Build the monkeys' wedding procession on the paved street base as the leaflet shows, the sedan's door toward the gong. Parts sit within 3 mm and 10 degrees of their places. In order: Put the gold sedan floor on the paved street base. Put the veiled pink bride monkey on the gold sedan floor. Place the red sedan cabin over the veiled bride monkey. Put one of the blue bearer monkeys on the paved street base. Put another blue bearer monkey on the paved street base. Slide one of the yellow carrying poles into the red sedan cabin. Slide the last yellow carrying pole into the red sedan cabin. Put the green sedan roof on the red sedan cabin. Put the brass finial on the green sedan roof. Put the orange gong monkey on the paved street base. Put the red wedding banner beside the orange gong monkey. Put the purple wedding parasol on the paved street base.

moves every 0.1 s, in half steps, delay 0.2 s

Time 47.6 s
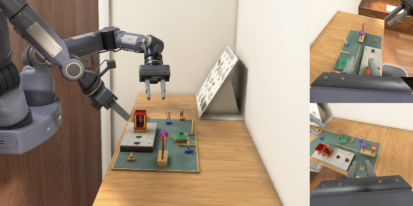C515 R482598577566571526537500407026e395497543 L508597627511571431401500484042e455554730

L567526428494472497500
L554554443494474497500
L536578463497476497500
L523588478497478497500
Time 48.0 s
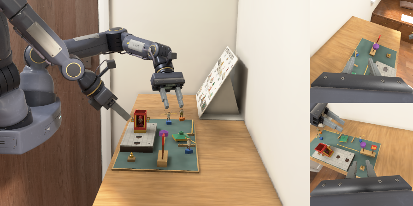C515 R481598577566571526537500407026e395497543 L522603611526569432406500465042e462555715

L515584481497484497500
L512570478499490499500
L512550475
L507526485
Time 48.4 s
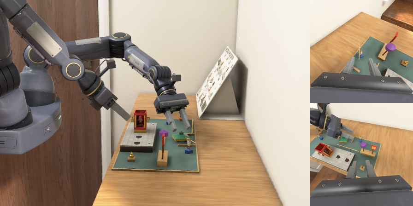C515 R481598577566571526537500407026e395497543 L527621606534567434411500454042e465561708

L502510493
hold
hold
hold
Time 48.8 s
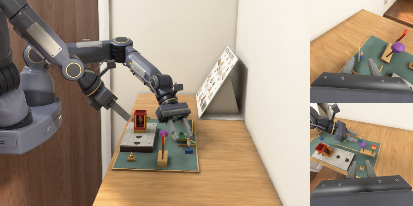C515 R481598577566571526537500407026e395497543 L528625603535567435412501453042e466563705

hold
hold
L498498504
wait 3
L503508492
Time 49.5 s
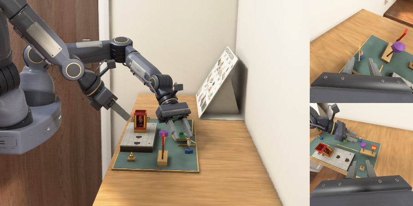C515 R481598577566571526537500407026e395497543 L528625604535567435412501453042e466563705

L509518480500498500500
L510520479499496501500
L509518480
L507516485499498499500
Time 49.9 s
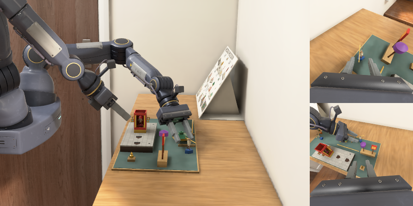C515 R481598577566571526537500407026e395497543 L530627601535567435412500452042e467566701

L506514486
L506510489
L503506492
L502502496
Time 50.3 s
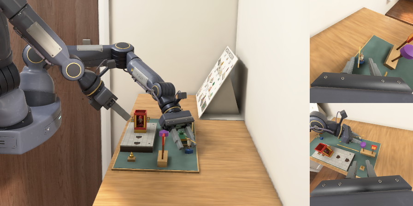C515 R481598577566571526537500407026e395497543 L532631597536567435413500451042e468569697

L500500500
hold
L497498500500500500497
hold
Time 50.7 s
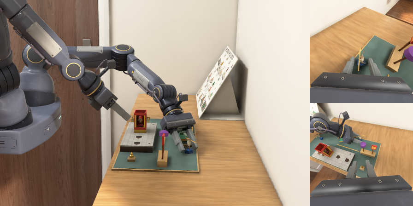C515 R481598577566571526537500407026e395497543 L532632596536567435413500451042e468570696

L499498501
hold
L497498503500500500497
hold
L499498501500500500497
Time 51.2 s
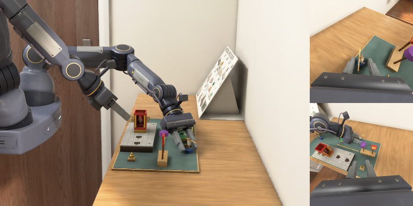C515 R481598577566571526537500407026e395497543 L532632596536567435413500451036e468570696

hold
L497498500500500500497
hold
L499498501500500500497
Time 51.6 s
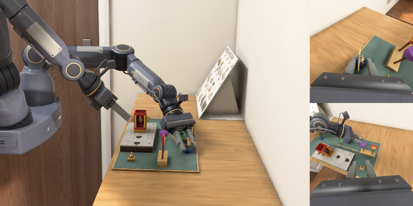C515 R481598577566571526537500407026e395497543 L532632596536567435413500451030e468570696

L499498501
L499498501500500500497
hold
L499498501499500499497
hold
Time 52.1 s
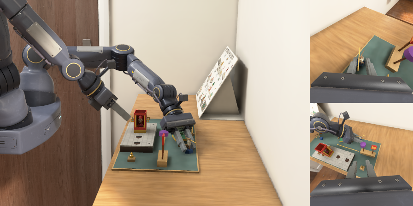C515 R481598577566571526537500407026e395497543 L532632596536567435413500451026e468570696

L496498501500500500497
L497498500500500500497
L499498501
hold
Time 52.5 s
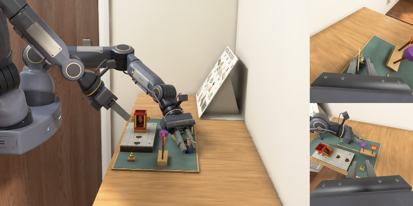C515 R481598577566571526537500407026e395497543 L532632596536567435413500451025e468570696

hold
L499478501
L499454501500496500500
L500428503501486499500
L497418503501476499500
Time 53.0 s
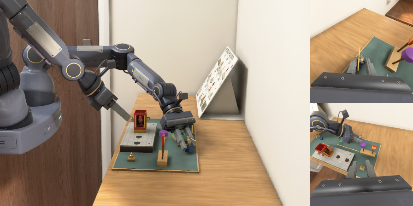C515 R482598577566571526537500407026e395497543 L532627596537567435413500450025e468566697

L484430510500472500500e479372470
L469454516500472500500e468372461
L461470523500472500500e465396467
L454484524500472503500e473436487
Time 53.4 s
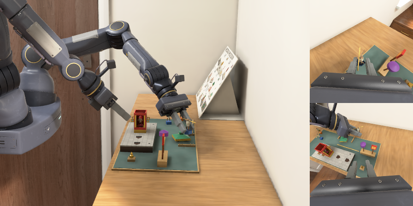C515 R481598577566571526537500407026e395497543 L529613598549567444424501435025e463540691

L454496524500474503500e487476510
L450496526499472501500
L443494530499468499500
L437496533500466500500
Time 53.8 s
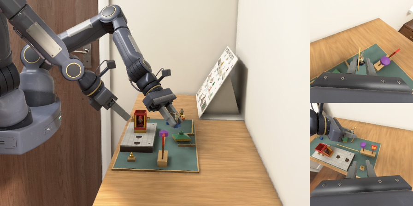C515 R482598577566571526537500407026e395497543 L519611604559567455439500420025e459530692

L437498533500466500500
L433500534500464500500
L430502534500464500500
L428506535500464500500
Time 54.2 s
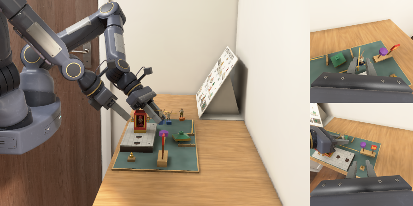C515 R481598577566571526537500407026e395497543 L505611611569567472462501408025e458528692

L424512537500464500500
L443530530500470503500
L470552518500474503500
L493558507501482501500
